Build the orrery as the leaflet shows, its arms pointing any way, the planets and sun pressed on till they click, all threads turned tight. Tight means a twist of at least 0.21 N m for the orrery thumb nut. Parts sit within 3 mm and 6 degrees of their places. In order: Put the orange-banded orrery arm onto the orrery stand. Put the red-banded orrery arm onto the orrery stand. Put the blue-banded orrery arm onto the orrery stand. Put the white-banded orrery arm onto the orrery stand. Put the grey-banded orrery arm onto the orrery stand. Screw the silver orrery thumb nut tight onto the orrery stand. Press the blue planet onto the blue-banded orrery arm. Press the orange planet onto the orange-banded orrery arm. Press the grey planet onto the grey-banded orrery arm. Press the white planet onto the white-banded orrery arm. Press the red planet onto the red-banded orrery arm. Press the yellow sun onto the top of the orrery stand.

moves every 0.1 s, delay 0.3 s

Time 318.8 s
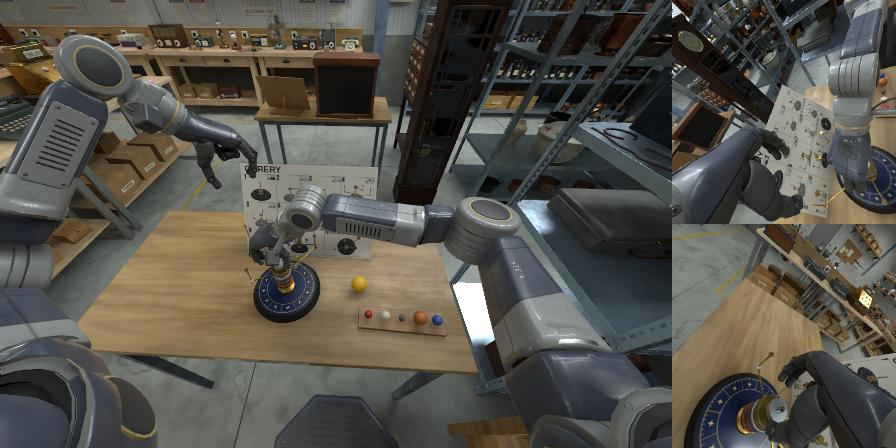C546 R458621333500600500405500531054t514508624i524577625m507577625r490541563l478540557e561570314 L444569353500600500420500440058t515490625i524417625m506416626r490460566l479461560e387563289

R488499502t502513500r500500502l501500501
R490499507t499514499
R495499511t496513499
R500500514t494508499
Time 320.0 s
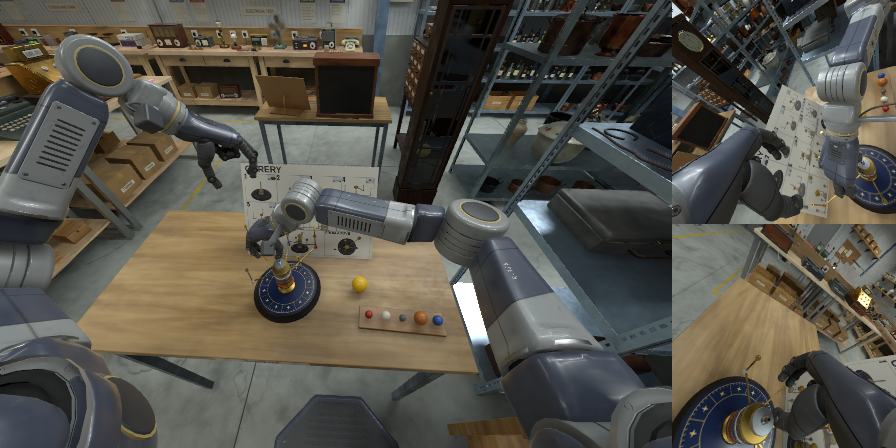C546 R456621338500600500405500532037t510525623i524577625m506578625r490540566l479539559e557571314 L445569353500600500420500440058t515490625i524417625m506416626r490460566l479461560e387563289

R498500485t508492501e498495501
R494500487t510498501e495496501
R490499492t508502501
R489499496t506506500
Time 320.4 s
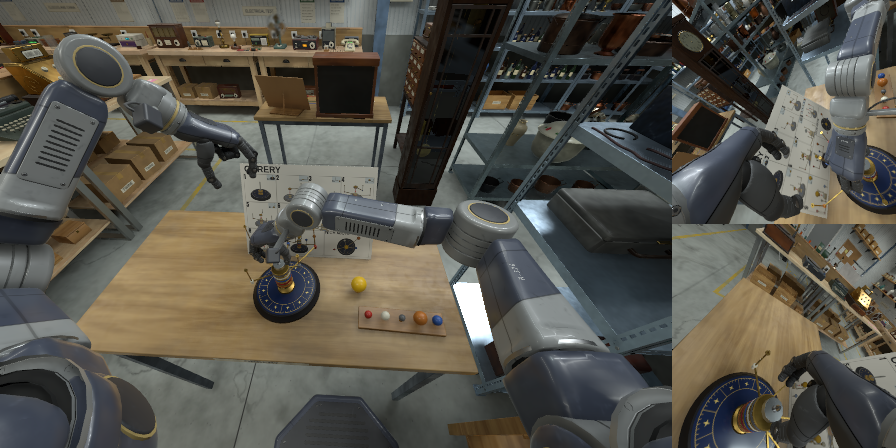C546 R458621334500600500405500531054t508509624i524577625m506578625r490540566l479539559e560571313 L445569353500600500420500440058t515490625i524417625m506416626r490460566l479461560e387563288

R493499499t503508500
Rt500511500
Rt498509500
Rt496509500
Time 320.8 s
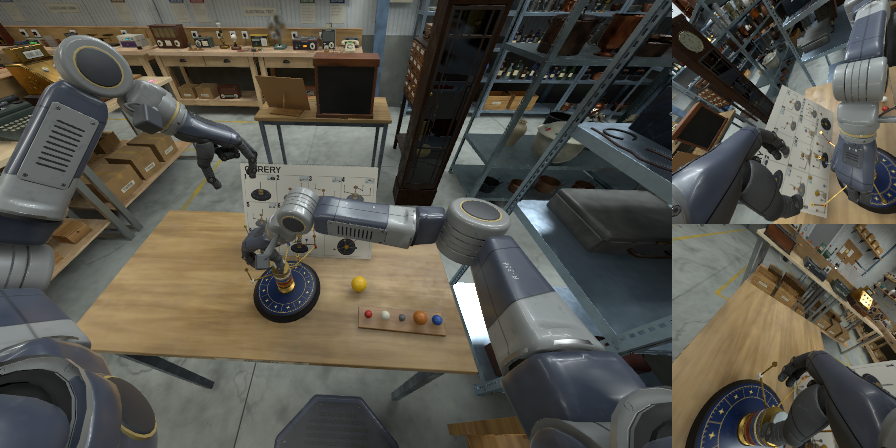C546 R454621331500600499405500531056t519506625i524577625m506578625r490540566l479539559e557570314 L444569353500600500420500439058t515490625i524417625m506416626r490460566l479461560e387563289

Rt495509499
Rt494508499
R500500502t493507499
R496500505t493506499
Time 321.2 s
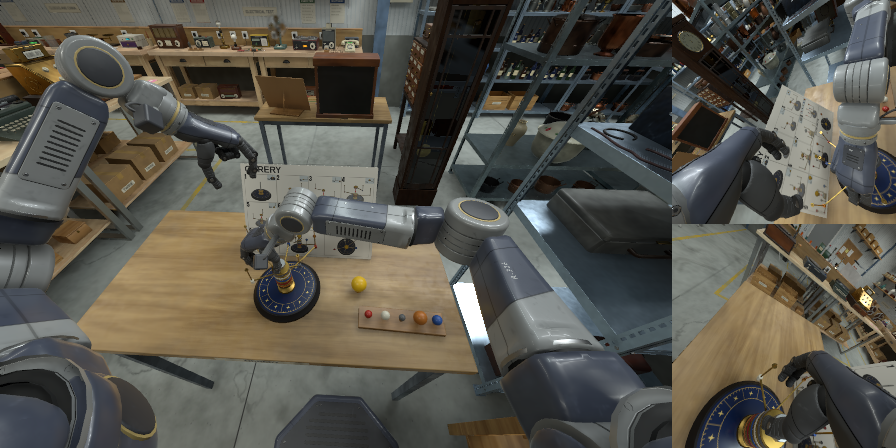C546 R454621331500600499405500532050t520512625i524577625m506578625r490540566l479539559e556570314 L445569354500600500420500440058t515490625i524417625m506416626r490460566l479461560e387563289

R495499509t492505499
R497499513t491504500
R502500514t490502500
R508500512t491498500
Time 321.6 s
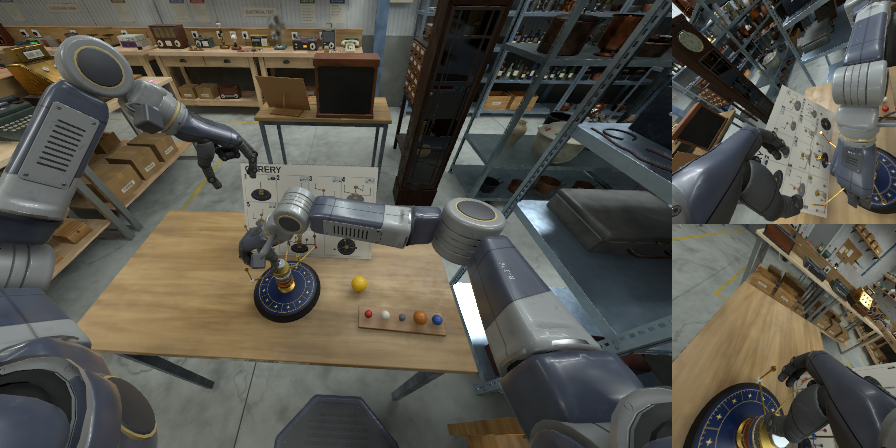C546 R452621332500600499405500532046t520517624i524577625m506578625r490540566l479539559e555571315 L445569354500600500420500440058t515490625i524417625m506416626r490460566l479461560e387563289

R512500509t494495500
R514501504t496492500
R514500498t499491501
R512499494t502492501e510498500
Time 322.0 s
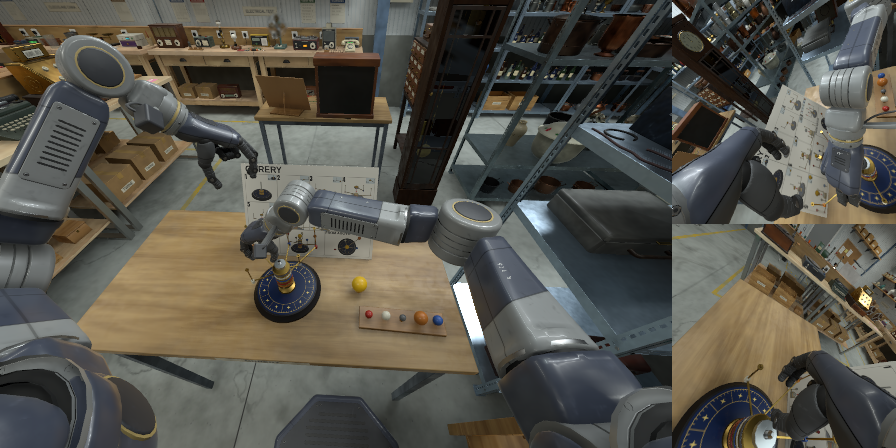C546 R453621337500600500405500532040t511523624i524577625m506578625r490540566l479539559e554571314 L445569354500600500420500439058t515490625i524417625m506416626r490460566l479461560e387563289

R509499490t504493501
R505500488t506495500
R501500487t507498500
R496499487t508500500
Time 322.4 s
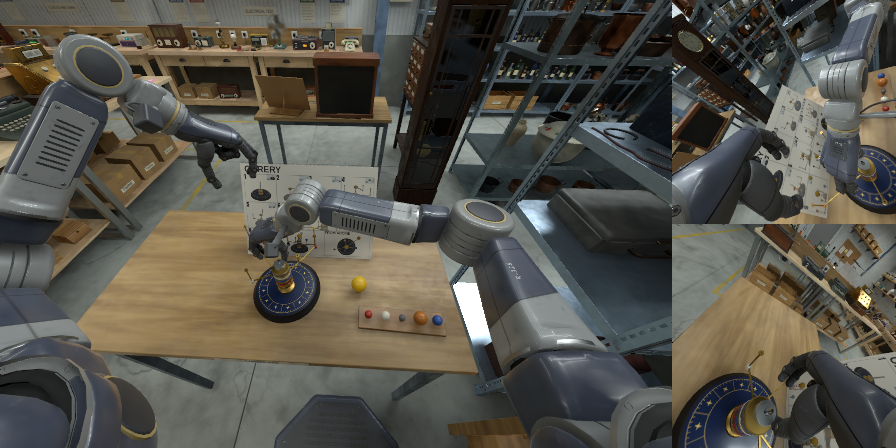C546 R458621337500600500405500532048t508514624i524577625m506578625r490540566l479539559e559571314 L445569353500600500420500440058t515490625i524417625m506416626r490460566l479461560e387563288

R492499489t508503500
R488499493t508506500
R487499498t506509500
R488498504t503511500
